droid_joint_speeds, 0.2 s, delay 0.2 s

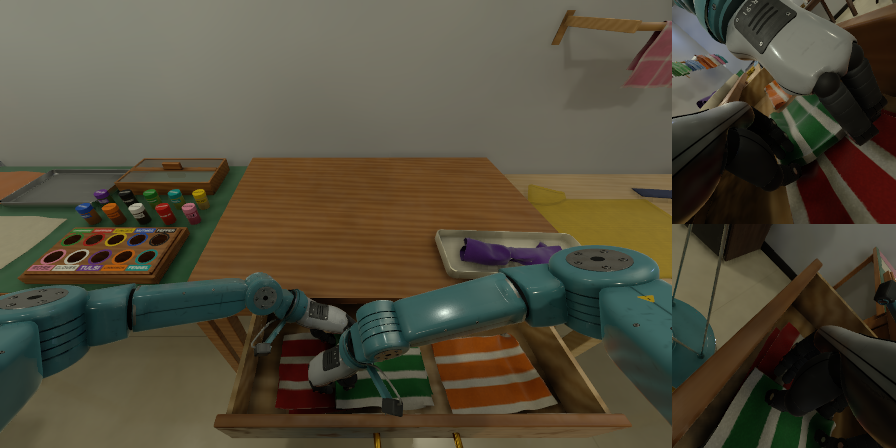R joints 81 23 -110 112 57 -48 10, 329 -2 731, -1 -19 -98, 1 98 -19, 20, tips 15 29 124, 21 64 125, 4 65 125. L joints 69 31 -95 93 98 -29 -48, 420 -4 731, 0 -22 -98, 1 98 -22, 18, tips 15 -32 124, 21 -65 125, 4 -65 125. Torso joints 245. Base. Head 0 42. Camera 177 0 1306, 74 0 -67, 0 -100 0

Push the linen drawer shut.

[0.00, 0.00, 0.00, 0.00, 0.00, 0.00, 0.00, 0.79, 0.000, 0.000, 0.000, 0.000, 0.000, 0.000, 0.000, 0.000, 0.000, 0.00, 0.00, 0.00, 0.00, 0.00, 0.00, 0.00, 0.80, -0.005, 0.058, 0.014, 0.000, -0.021, 0.008, 0.000, -0.010, 0.006, 0.000, 0.000, 0.000, 0.00, 0.00, 0.00]
